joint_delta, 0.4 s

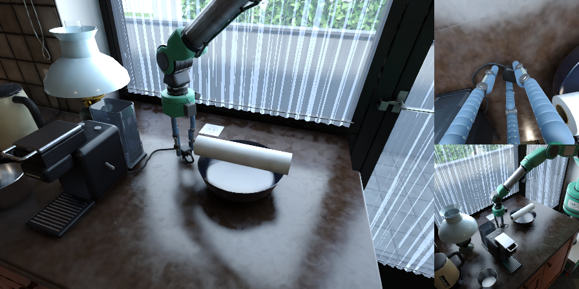R joints 21 43 30 55 1 53 -141, 859 -313 37, -2 1 -100, -87 -49 1, 41. Torso joints 223. Camera 519 314 519, 27 -79 -55, -94 -33 1

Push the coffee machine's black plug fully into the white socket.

R509487492503501518558488
